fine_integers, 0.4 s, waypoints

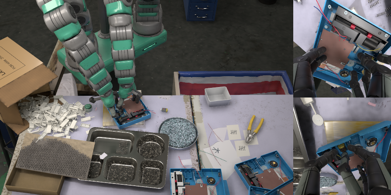R 394 -277 805, 6 25 -97, -84 54 8, 39, tips 0 -21 146, 12 21 147, -12 49 147. L 393 -202 791, -1 5 -100, 15 -99 -5, 78, tips 0 48 145, 12 -47 146, -12 -47 146. Camera 1294 -881 2013, -52 46 -72, 66 75 0
39371,-27736,80518,-13957,26005,2838,3913,0,-2089,14568,1151,2144,14680,-1152,4925,14709,39255,-20192,79071,-30837,-2361,42,7776,0,4754,14494,1152,-4718,14636,-1151,-4746,14633

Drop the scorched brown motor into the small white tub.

39305,-27736,79864,-13952,26006,2843,3903,0,-2085,14573,1151,2132,14686,-1151,4858,14723,39223,-20243,78236,-30166,-2231,65,8129,0,4963,14559,1152,-4803,14665,-1152,-4753,14647
